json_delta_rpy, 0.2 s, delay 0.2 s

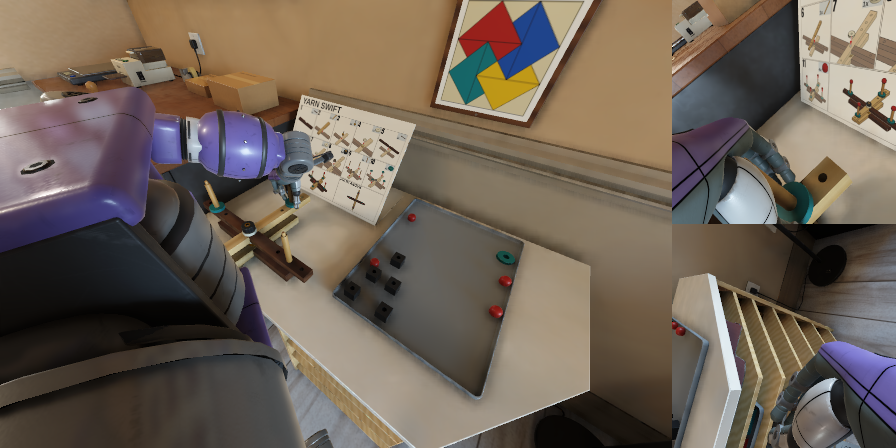R 171 -53 12, 23 96 -15, 70 -27 -66, 4, tips 15 37 125, 21 56 125, 4 56 125, -12 57 122. L 284 621 81, 2 0 -100, 18 -98 0, 38, tips 15 -19 125, 24 -72 126, 7 -73 125, -10 -41 61. Base. Head 63 44. Camera 151 73 512, 33 64 -70, 89 -46 0

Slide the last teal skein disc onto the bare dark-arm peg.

{"right": {"grip": 0.04}, "left": {"grip": 0.44, "thumb": {"thumb_x": -0.1, "thumb_y": -1.0, "thumb_z": -1.0}, "index": {"index_x": 0.0, "index_y": -1.3, "index_z": -1.0}, "middle": {"middle_x": 0.0, "middle_y": -1.2, "middle_z": 0.0}, "ring": {"ring_x": 0.0, "ring_y": 1.0, "ring_z": 4.1}}}
